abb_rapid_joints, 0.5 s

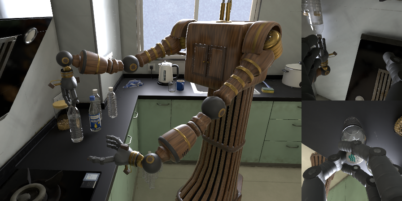R joints 63 17 42 6 -107 73, 712 -434 274, -2 -4 -100, 5 -100 4, 25, tips 0 -17 145, 23 -12 139, 0 26 147, -23 -14 139. L joints 44 -10 22 -81 57 -29, 738 -91 173, 45 -89 0, 89 45 1, 113, tips 0 66 145, 23 -64 147, 0 -64 147, -23 -64 147. Torso joints 860. Camera 1058 611 714, -60 -70 -39, -76 65 -1
T_ROB_R: MoveAbsJ [62.8,17.2,42.4,5.6,-106.6,73.2], vmax, fine, tool0;
T_ROB_R: g_MoveTo 25.3;
T_ROB_R: Set_thumb [0.0,-16.7,145.1];
T_ROB_R: Set_index [23.0,-11.8,138.6];
T_ROB_R: Set_middle [0.0,26.3,147.1];
T_ROB_R: Set_ring [-23.0,-14.1,138.5];
T_ROB_L: MoveAbsJ [43.8,-9.9,22.0,-81.1,56.8,-29.0], vmax, fine, tool0;
T_ROB_L: g_MoveTo 112.7;
T_ROB_L: Set_thumb [0.0,66.3,145.0];
T_ROB_L: Set_index [23.0,-63.8,146.7];
T_ROB_L: Set_middle [0.0,-64.1,147.0];
T_ROB_L: Set_ring [-23.0,-64.3,146.6];
Set_torso [859.9];

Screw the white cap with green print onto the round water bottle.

T_ROB_R: MoveAbsJ [61.8,23.4,39.4,7.5,-102.2,74.3], vmax, fine, tool0;
T_ROB_R: g_MoveTo 9.9;
T_ROB_R: Set_thumb [0.0,6.8,133.4];
T_ROB_R: Set_index [23.0,-11.6,138.9];
T_ROB_R: Set_middle [0.0,-9.2,131.7];
T_ROB_R: Set_ring [-23.0,-13.8,138.5];
T_ROB_L: MoveAbsJ [43.5,-9.9,22.6,-81.3,56.8,-28.7], vmax, fine, tool0;
T_ROB_L: g_MoveTo 113.2;
T_ROB_L: Set_thumb [0.0,66.9,145.1];
T_ROB_L: Set_index [23.0,-64.2,146.6];
T_ROB_L: Set_middle [0.0,-64.2,147.0];
T_ROB_L: Set_ring [-23.0,-64.1,146.3];
